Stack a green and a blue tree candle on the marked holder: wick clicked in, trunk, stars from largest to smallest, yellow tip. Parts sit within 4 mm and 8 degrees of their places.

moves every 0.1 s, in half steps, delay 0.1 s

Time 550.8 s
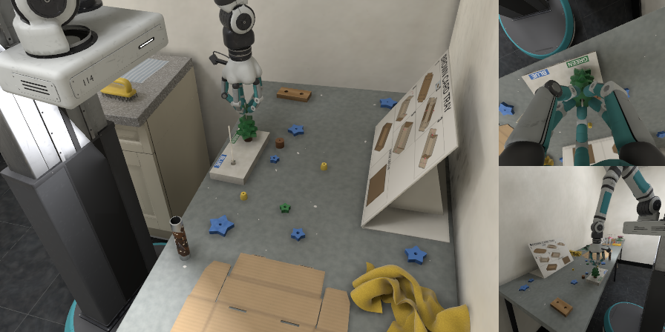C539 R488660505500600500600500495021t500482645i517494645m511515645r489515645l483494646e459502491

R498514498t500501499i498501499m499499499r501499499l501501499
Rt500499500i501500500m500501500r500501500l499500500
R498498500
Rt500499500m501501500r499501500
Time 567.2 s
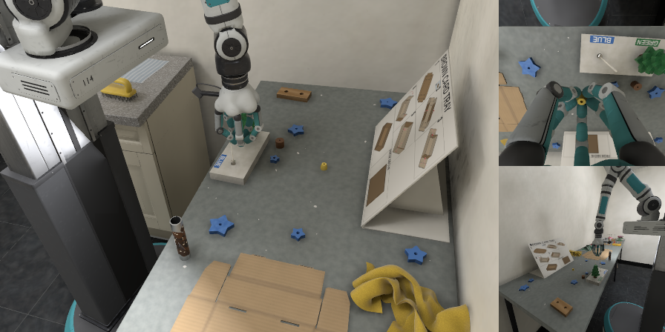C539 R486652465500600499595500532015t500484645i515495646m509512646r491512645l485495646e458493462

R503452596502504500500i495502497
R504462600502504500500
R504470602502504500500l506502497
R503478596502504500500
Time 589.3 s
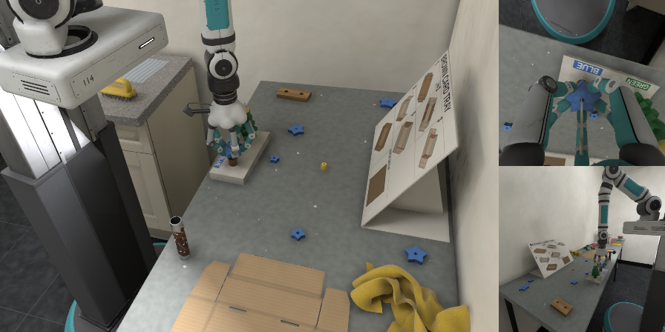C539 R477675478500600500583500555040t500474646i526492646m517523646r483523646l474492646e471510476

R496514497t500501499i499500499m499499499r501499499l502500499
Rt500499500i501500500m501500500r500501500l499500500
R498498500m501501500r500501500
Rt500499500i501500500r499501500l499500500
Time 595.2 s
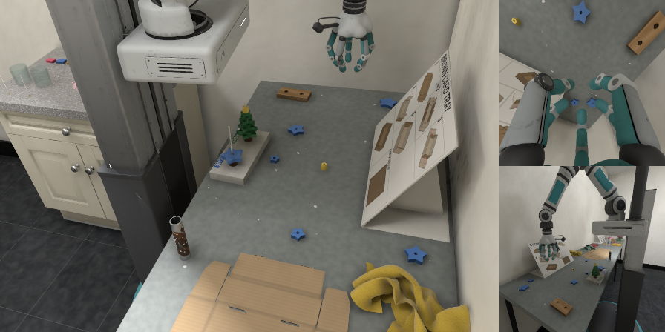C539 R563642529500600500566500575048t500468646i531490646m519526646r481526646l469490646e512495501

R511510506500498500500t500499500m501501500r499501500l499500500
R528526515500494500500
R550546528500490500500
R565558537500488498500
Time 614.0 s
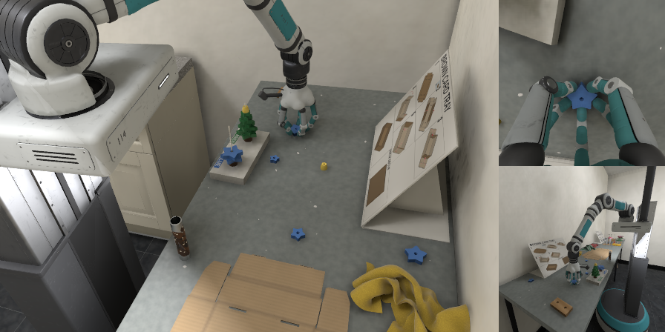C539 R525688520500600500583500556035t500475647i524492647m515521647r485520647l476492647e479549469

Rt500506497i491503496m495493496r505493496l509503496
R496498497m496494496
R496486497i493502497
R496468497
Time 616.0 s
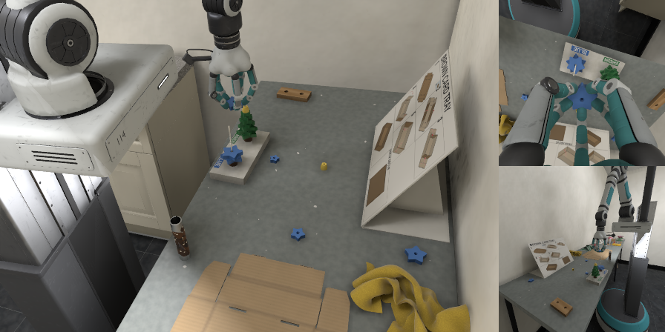C539 R480637480500600500583499555031t500476646i523493646m514519646r486519646l478493646e450484442

R480486483
R489492490
hold
hold
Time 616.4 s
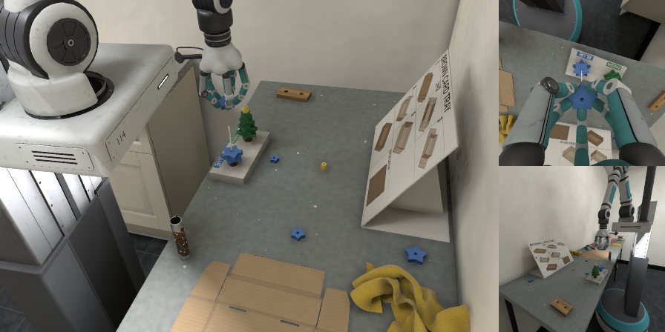C539 R477635478500600500583500555031t500476646i523493646m514519646r486519646l478493646e448482439

R498500498500502500500
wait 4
R500498498
hold
R500500498
Rr503494497l508501496
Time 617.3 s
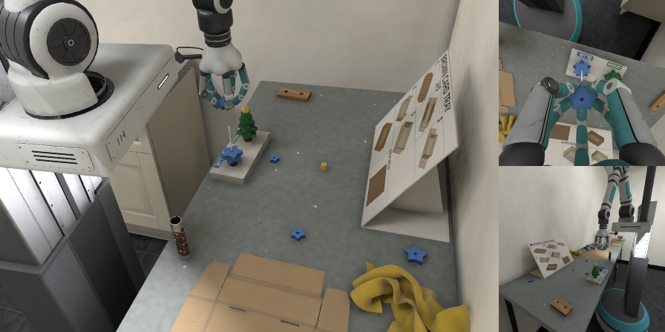C539 R477635478500600500584500555031t500476646i523493646m514519646r486519646l478493646e448482440

hold
hold
R498514498
R498534498
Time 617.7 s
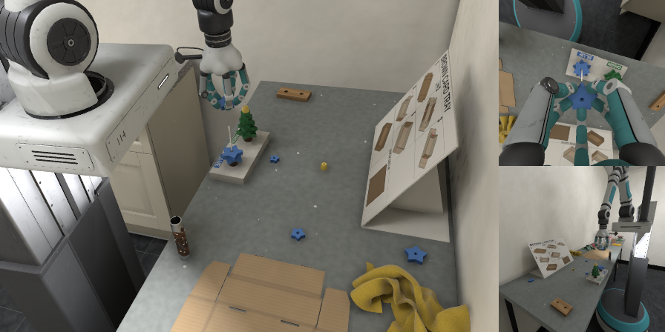C539 R478635478500600500584500555031t500476646i523493646m514519646r486518646l478492646e449482440

R500552498
R500558498
R498550498
R498534498
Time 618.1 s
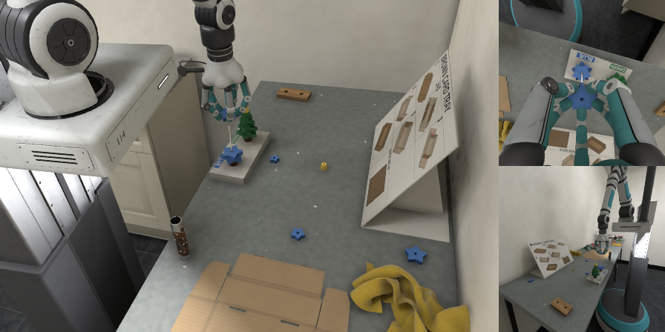C539 R478645478500600500584500555031t500476646i523493646m514519646r486518646l478492646e454488447

R498522498
R498518498
R498522498
R500528498
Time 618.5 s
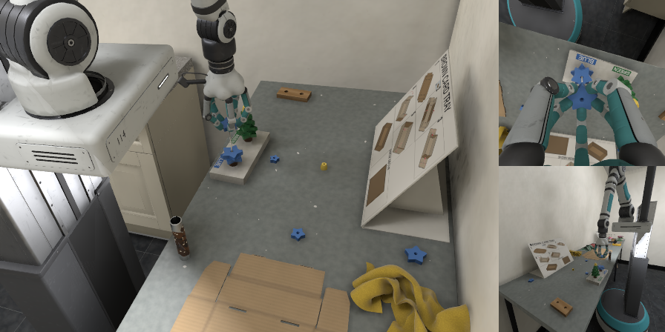C539 R477652478500600500584500555031t500476646i523493646m514519646r486518646l478492646e458494452

R500542498
R498554498i492502496m498496498l507502497
R498560498
R498558498
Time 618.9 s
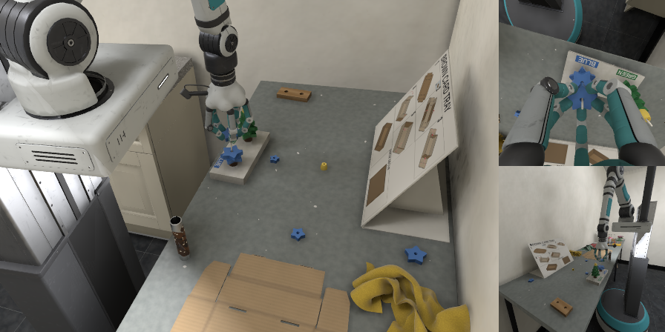C539 R478661478500600500584500555031t500476646i523493646m514519646r486518646l478492646e461500456

R498544498
R498530498t500503499i494502498m498497499r503496499l506502498
R498514498t500501499i498501499m499499499r501499499l502501499
Rt500499500i501500500m500501500r500500499l499500500
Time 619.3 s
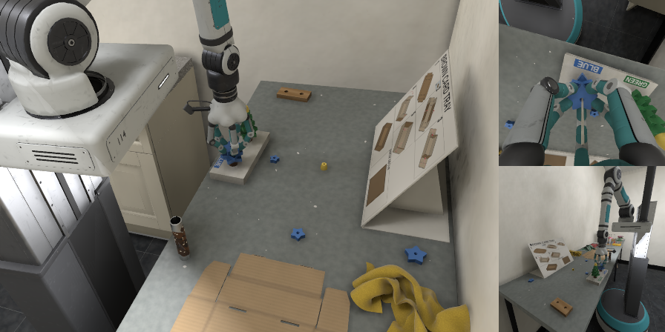C539 R478672478500600500584500555032t500476646i523493646m514519646r486519646l478492646e466509462

Rr499500500
Rt500499500i501500500m501501500r499501500
Rt500499500i501500500l499499500
Rt500498500i502499500m501501500r499502500l498499500
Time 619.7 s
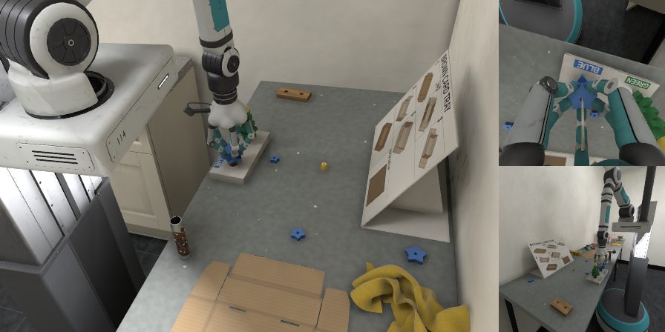C539 R478672478500600500584500555035t500474646i524492646m515521646r485520646l476492646e466509462

Rm501501500r499501500
hold
Rm501501500r499501500l498500500
Rt500499500i501500500r499502500
Rm501501500
hold
R498496498t500501500i499500500m499500500r501499500l501501500
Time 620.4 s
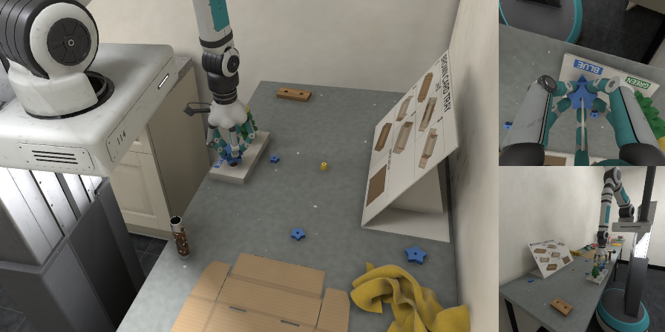C539 R478672478500600500584500555040t500472646i527491646m517522646r483523646l473491646e466509462

R498486498t500502499i497501499m498498499r502497499l503501499
R500470500t500505498i493502497m496494497r505494497l507502497
R500446500t500499500i501500500m501501500r500501500l500499500
R498428498t500501500i498501499m499498500r502498499l503501499
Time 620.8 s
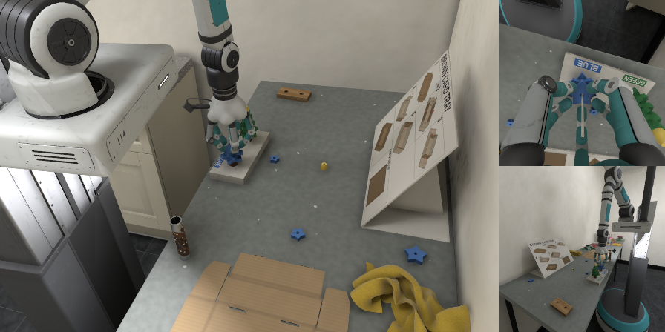C539 R478665478500600500584500555032t500475645i522493645m514519644r486519645l478492645e463503459

R498424498t500502500i496501499m498497499r502497499l504502499
R498430498t500504499l505502498
R505446493t500498501i503499502m501502502r498503502l497499502
R513460484t500497501
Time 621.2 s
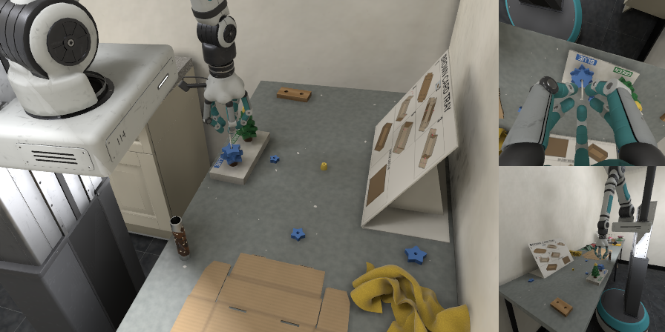C539 R478651477500600500584500555029t500476645i520493644m513518644r487517644l480494644e457492450

R534474465r497504502
R553482444t500499501
R566494429m501501500
R573502424l499500500
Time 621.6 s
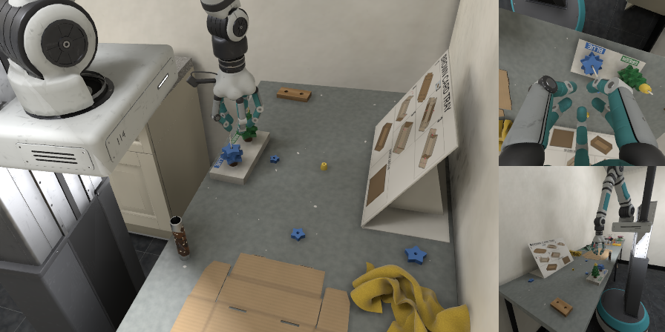C539 R486647469500600500584500555037t500473646i525492647m515521647r484521646l476492647e459489444

R575510425
R575514425
R573518422
R573516420
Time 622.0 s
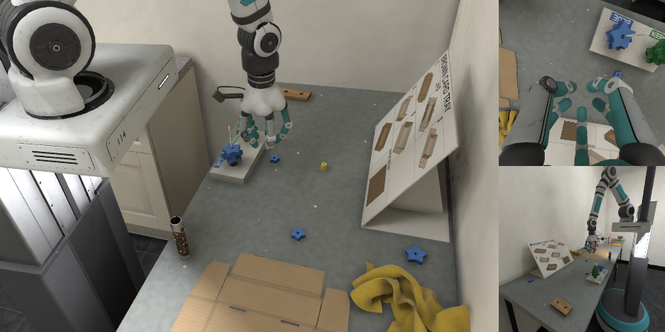C539 R502650453499600501584500555037t500473647i525492647m516522647r484521646l475492647e470491435

R571516420498508498500
R571516420498518498500
R569518420498522500500
R571516420498522500500
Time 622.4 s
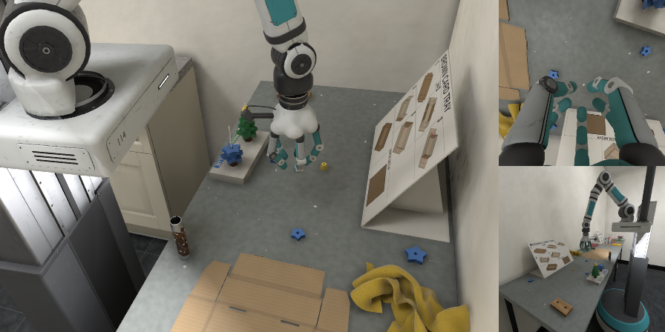C539 R518654436500600500588500548037t500473647i525492647m516522647r484521646l475492647e480496425

R573514422498522498500
R573514422500522498500
R573516424500522498500
R573516424498522500500
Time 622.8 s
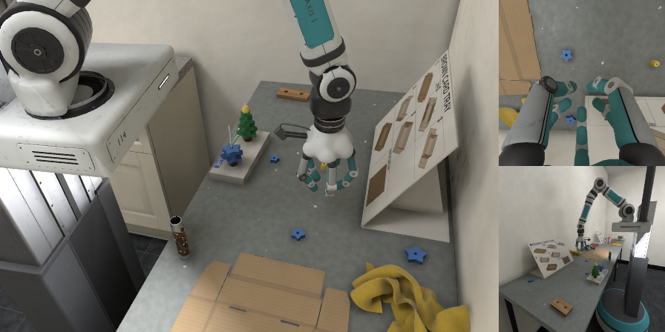C539 R536658418500600501595500531037t500473647i525492647m516522647r484521646l475492647e490504412

R575514425498522500500
R577514425498522498500
R578518429500522498500
R579524436500520498500
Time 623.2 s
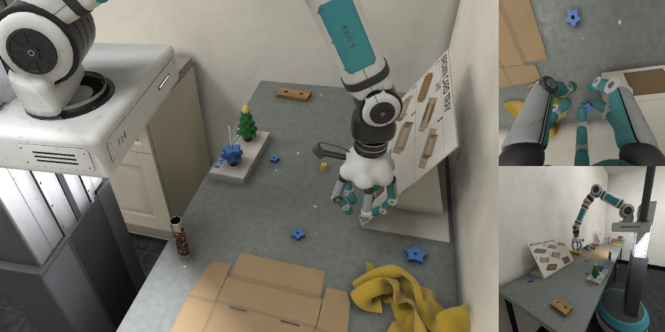C539 R553662402500600500599500515037t500473647i525492647m516522647r484521646l475492647e497513402

R583532446500520498500
R583540460498522500500
R576544480498520500500
R563544496498514498500
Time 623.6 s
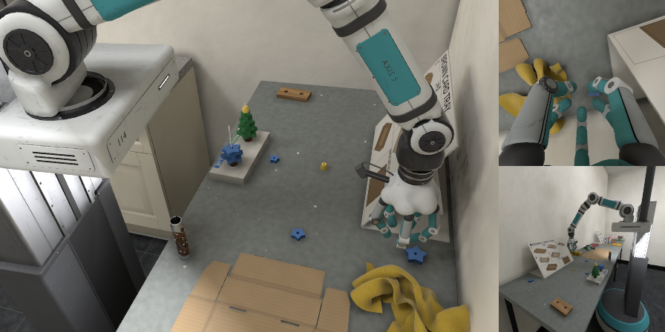C539 R570670393499600500600501500037t500473647i525492647m516522647r484521646l475492647e505530398

R543536507500508498500
R528526513
R515514510
R507506505
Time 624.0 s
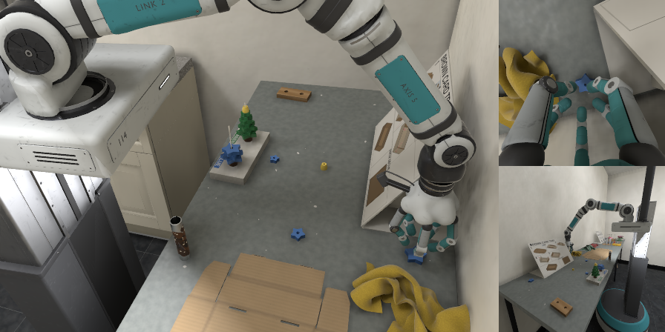C539 R578677395499600500600501496037t500473647i525492647m516522647r484521646l475492647e508540399

hold
hold
hold
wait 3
R496496499
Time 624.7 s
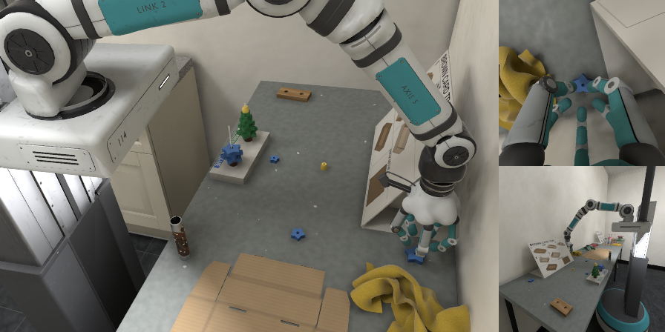C539 R578677396500600500600500496037t500473647i525492647m516522647r484521646l475492647e508540399

hold
hold
hold
R498514500500498500500
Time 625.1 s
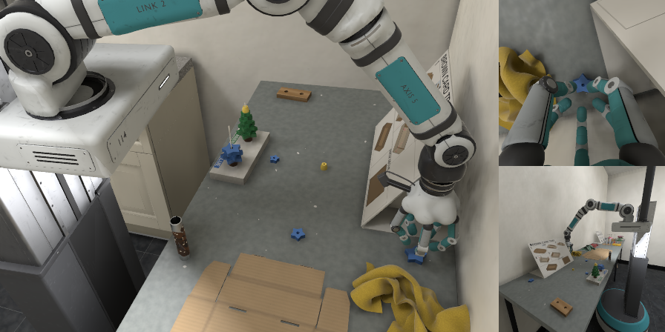C539 R578677396500600500600500496037t500473647i525492647m516522647r484521646l475492647e508540399

R498530502
R498544502500498500500
R498546502500498498500
R498536500500498498500
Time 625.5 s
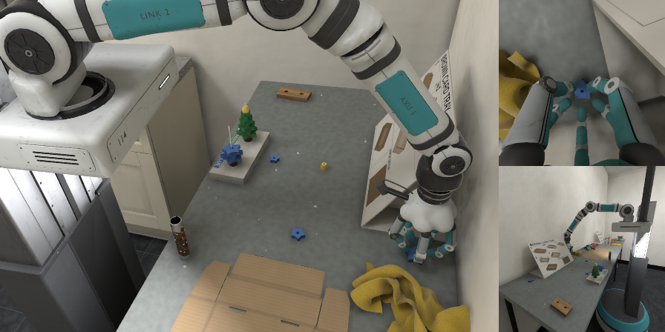C539 R578684396499600500600501498037t500473647i525492647m516522647r484521646l475492647e509545399

R498522500t500502500i498501500m499498500r501499500l502501500
R498510498t500505500i495502500m497496500r503496500l505502500
Rt500505500m497496500
R498500498t500502500i498500500m499498500r501498500l502500500
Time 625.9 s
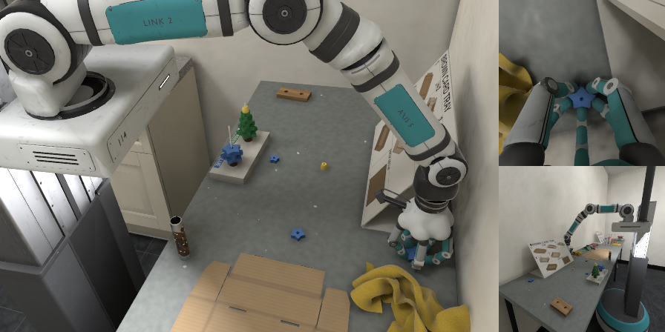C539 R578688396500600500600500498031t500477647i522493647m514519647r486519647l478493647e509550399

R498500500t500504499i495501498m497496498r503496498l505501498
Rt500506497i492502496m495494496r504494496l508503496
hold
R498498500r504495497
R498486498t500504498
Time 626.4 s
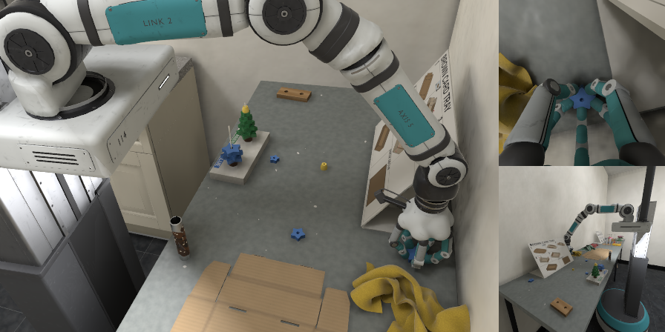C539 R578689396500600500600500498028t500478646i521493646m513518646r487518646l479494646e509550399

R495470495i494502497l507502497
R488448488
R478432482
R464428484
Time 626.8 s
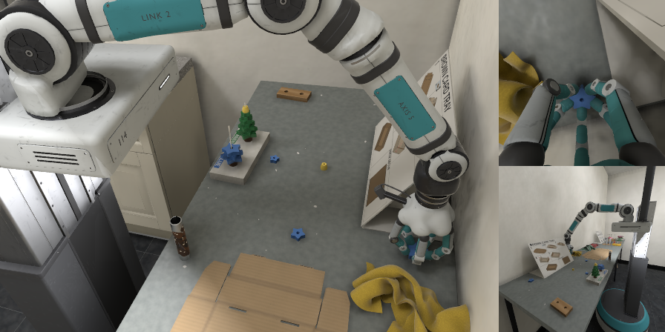C539 R577683395500600500600500498028t500478646i521493646m513518646r487518646l479493646e508544399

R450432494
R435438514
R422442532
R414448545
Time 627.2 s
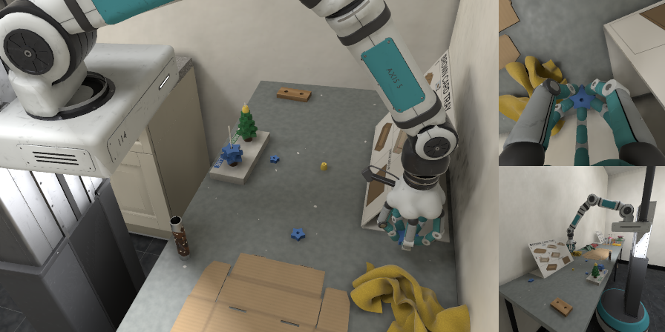C539 R566668396501600500600499498028t500478646i521493646m513518646r487518646l479493646e501521400

R413452551500502502500
R412458557
R414462559
R415464562
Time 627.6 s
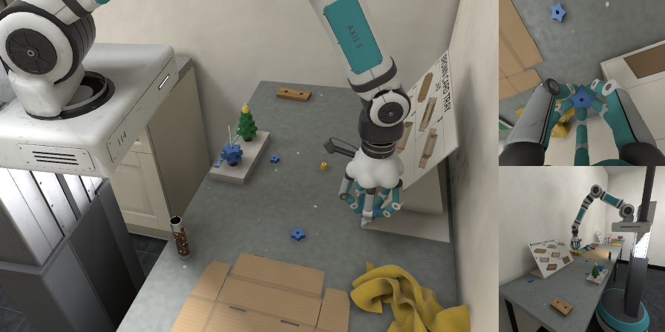C539 R547658407500600499600500497028t500478646i521493646m513518646r487518646l479493646e493506407

R417466564
R420470568
R422474573
R425478575
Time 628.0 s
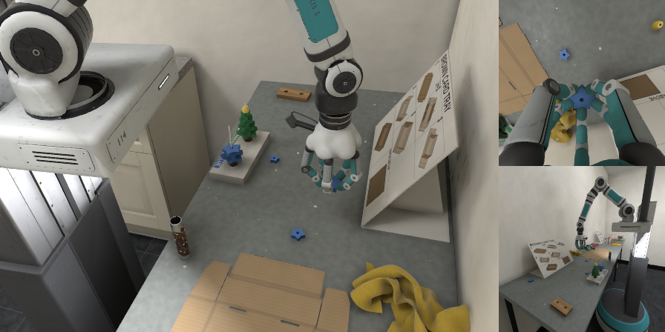C539 R532652420500600499600500497028t500478646i521493646m513518646r487518646l479493646e486499413

R425480577502502500500
R425482579
R425482579
R425480577
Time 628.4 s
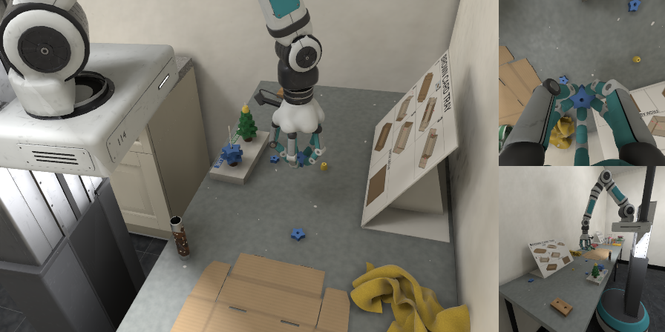C539 R516648437501600500600499496028t500478646i521493646m513518646r487518646l479493646e476492423

R423478575
R421480575
R423480575
R423480575500502502500t500505498m497495498r503495498
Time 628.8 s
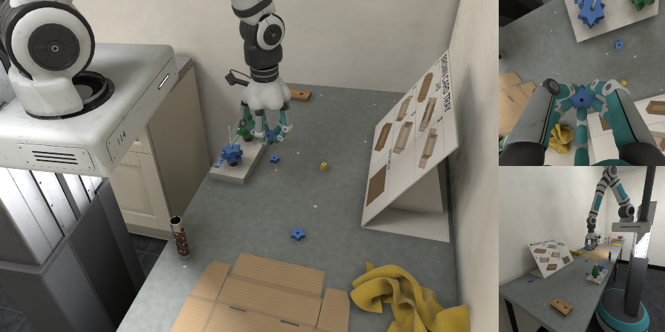C539 R500644454501600500600499496028t500478646i521493646m513518646r487518646l479493646e466487432

R425478575
R432480570
R440482561
R454486545
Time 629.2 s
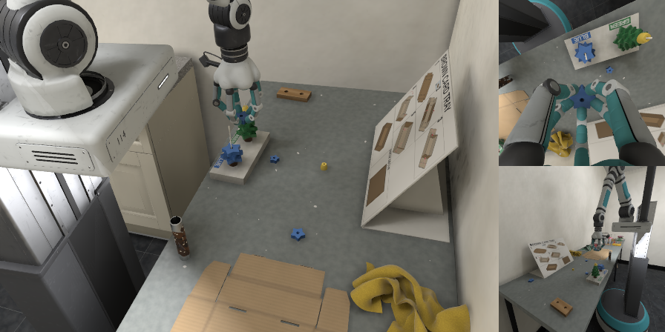C539 R483639471500600499600499496028t500479646i521494646m513518646r487518646l479494646e453484440

R471490532
R483494518
R491496509502500500500
hold
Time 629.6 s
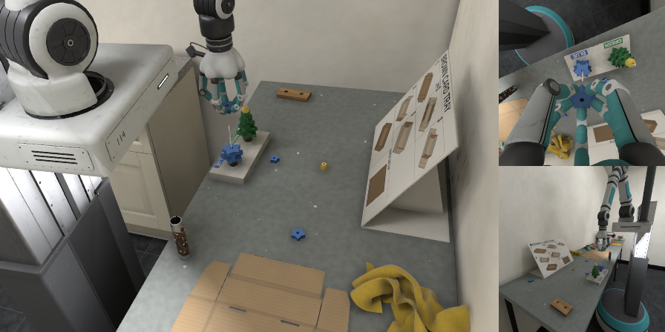C539 R478638478500600499600500495028t500479646i521494646m513518646r487518646l479494646e450484441

hold
R500498498
hold
hold
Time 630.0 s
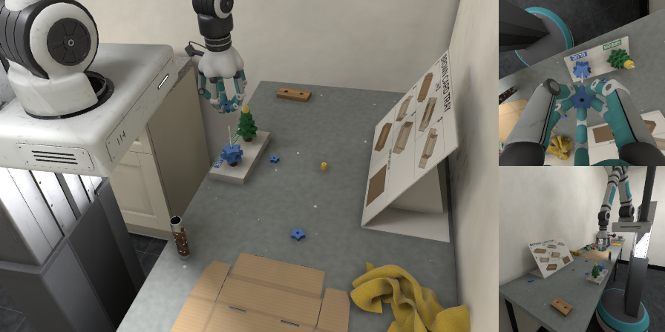C539 R477638478500600500600500495028t500479646i521494646m513518646r487518646l479494646e450484441

hold
hold
R500500498
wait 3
R498516498
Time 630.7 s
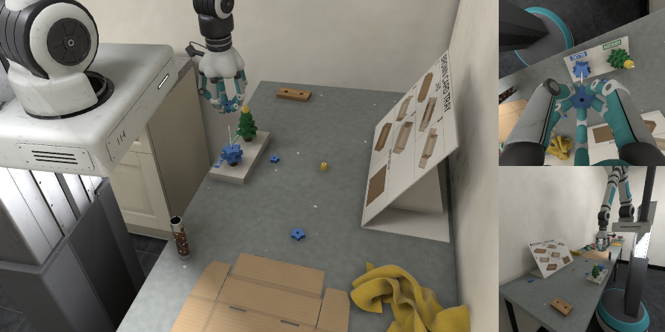C539 R478638478500600500600500495028t500479646i521494646m513518646r487518646l479494646e450484441

R498536500
R498550500
R498552498
R499540496
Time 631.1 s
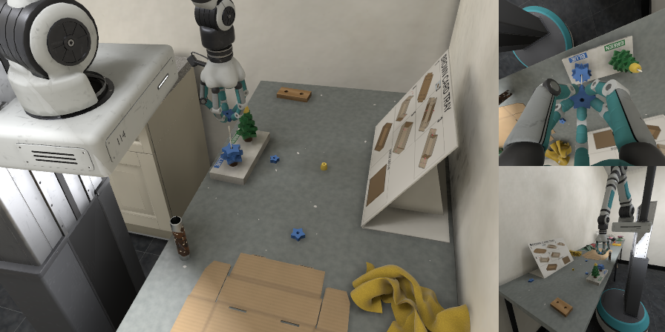C539 R477648478500600500600500495028t500479646i521494646m513518646r487518646l479494646e455490448

R498526498
R498518498
R498518498i495502498m497494497l507503497
R500530498
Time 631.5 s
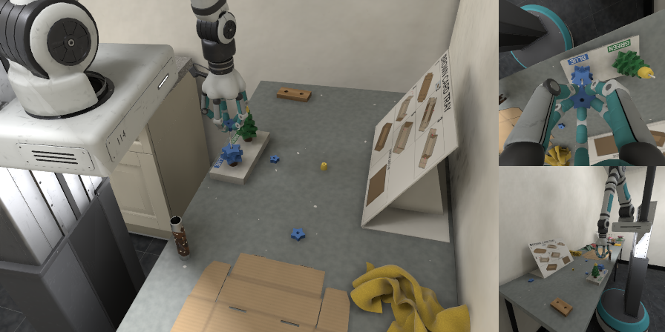C539 R477652478500600500600500495028t500479646i521494646m513518646r487518646l479494646e457493451

R500546498
R498558498
R498558500
R498548498
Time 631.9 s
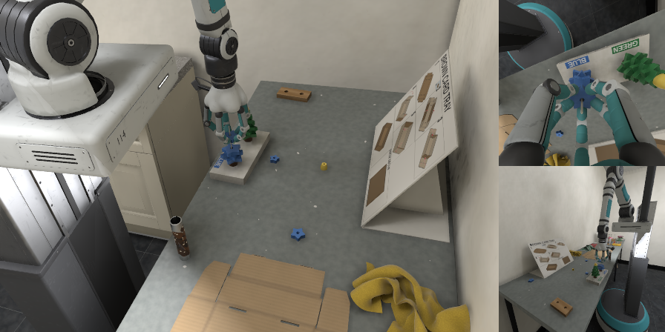C539 R478663478500600500600500495028t500479646i521493646m513518646r487518646l479494646e461500456

R498532498t500503498i496502498m497496498r502496498l505502498
R498516498t500501499i498501499m499499499r501499499l502501499
Rt500499500i501500500m500501500r500501500l499500500
R498498498m501501500
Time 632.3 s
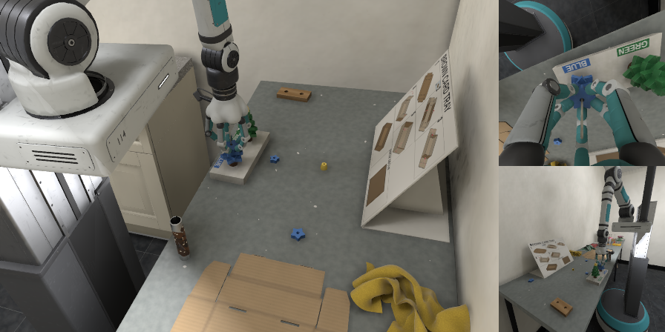C539 R477669478500600500600500495029t500478646i521493646m514518646r487519646l479494646e464506461

Rt500499500i501500500r499501500l499500500
Rt500499500i501499500m501501500l499500500
Rt500497500i503499500m502502500r498502500l497499500
Ri503499500l497499500
Rr499501500
hold
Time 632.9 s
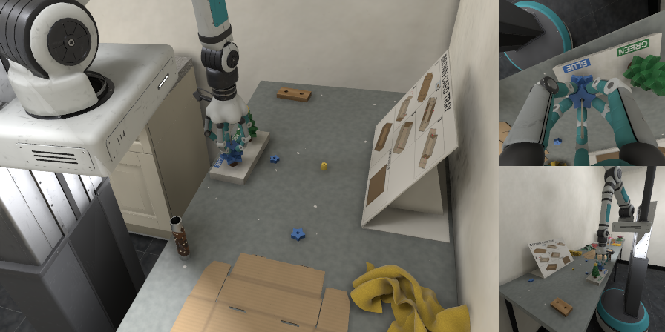C539 R477669478500600500600500495036t500474646i525492646m516521646r485521646l476493646e464506461

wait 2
R498486498
R498468498
R498442498
R500424498
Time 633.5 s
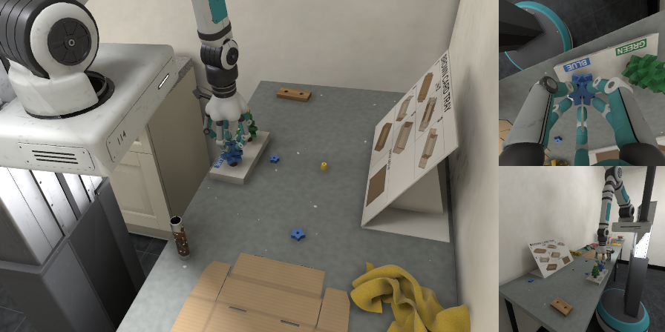C539 R477666478500600500600500495036t500474646i525492646m516521646r485521646l475493646e463504459

R502416498t500499500l500499500
R508418499
R531430497
R559446495
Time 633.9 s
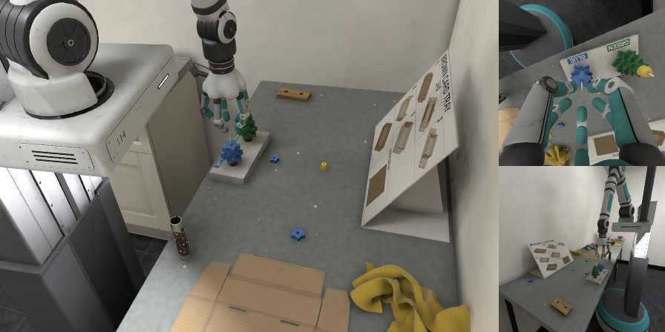C539 R479647478500600500600500496037t500473646i525492646m516521646r485521646l475492646e455489446

R588466492r499501500
R601480492
R599492491
R586498491
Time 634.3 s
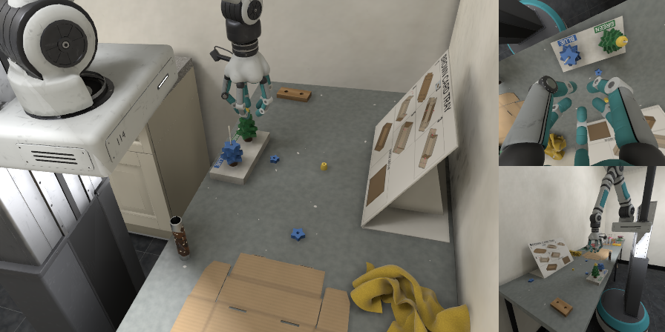C539 R498641477500600500600500495037t500473646i525492646m516521646r484522646l475492646e462490441

R564502494
R543502495
R525500496
R512498498
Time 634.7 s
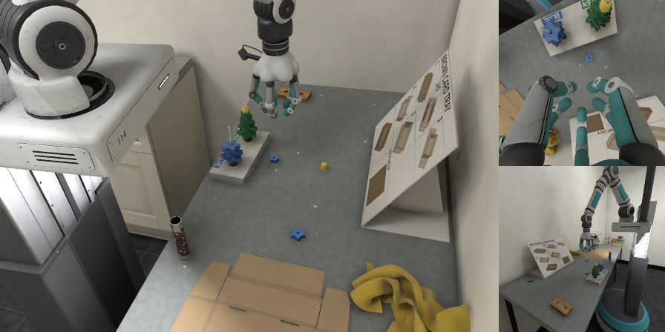C539 R510641476500600500600500496037t500473646i525492646m516521646r484522646l475492646e467493441

R504498499
hold
hold
hold
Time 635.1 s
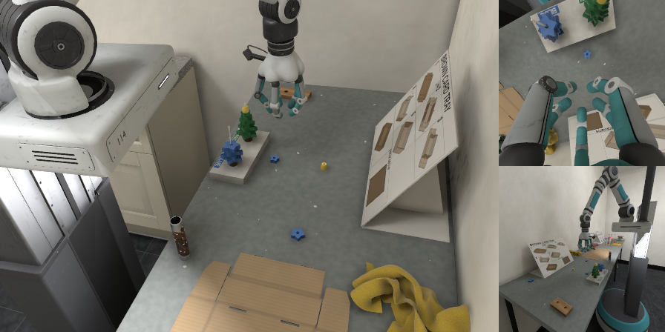C539 R512642475500600500600500495037t500473646i525492646m516521646r484522646l475492646e468493441

hold
hold
R496498499
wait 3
B501503500
B503511500
